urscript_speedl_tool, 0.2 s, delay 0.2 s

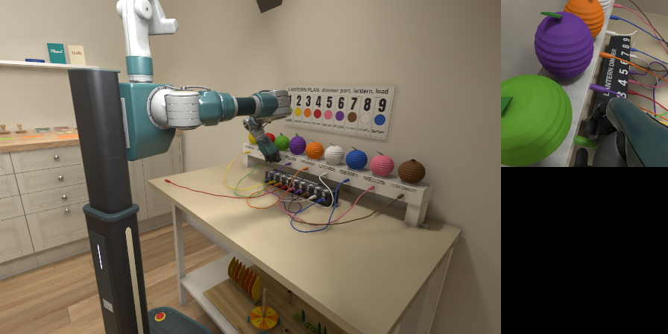R 123 343 1274, 20 85 49, 58 30 -76, 12, tips 17 28 106, 17 66 108, 6 43 73, -10 40 66, -21 39 58. Base. Camera 442, 1 29 96, 100 -2 0

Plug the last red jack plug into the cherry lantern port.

speedl(in_tool([-0.062, -0.053, -0.125, 0.06, -0.08, -0.31]), a=5)
rq_move(222)
set_thumb([0.000, 0.000, 0.000])
set_index([0.000, 0.000, 0.000])
set_middle([0.000, 0.000, 0.000])
set_ring([0.000, 0.000, 0.000])
set_little([-0.002, 0.000, 0.005])
set_base([0.000, 0.000, 0.00])
